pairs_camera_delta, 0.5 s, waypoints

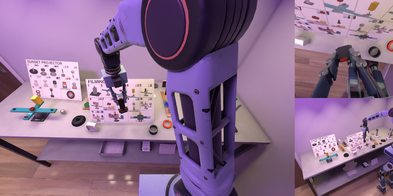R -140 11 613, 1 69 72, 91 -30 28, 29. Base. Head 0 46. Camera 695, 0 -70 -72

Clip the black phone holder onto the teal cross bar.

position x=-16 y=+11 z=+1 rotation rx=+0.0 ry=+1.0 rz=+1.8 grip=-28 | base forward=+0 left=+0 turn_left=+0.0
